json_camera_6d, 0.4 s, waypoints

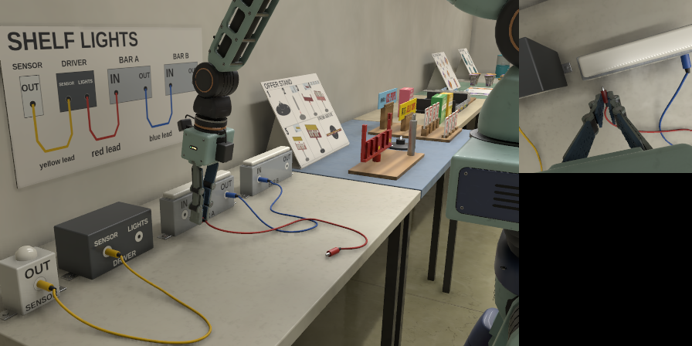R -124 82 1056, -15 93 34, 50 -23 83, 11. Base. Camera 1200, 0 -96 -27
{"arm": {"position": [-0.124, 0.082, 1.056], "rotation": [-0.851, -0.295, 0.434, 0.504, -0.228, 0.833], "gripper": 0.011}, "base": [0.000, 0.000, 0.000]}

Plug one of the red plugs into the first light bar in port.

{"arm": {"position": [-0.127, 0.083, 1.057], "rotation": [-0.850, -0.297, 0.435, 0.505, -0.229, 0.832], "gripper": 0.000}, "base": [0.000, 0.000, 0.000]}
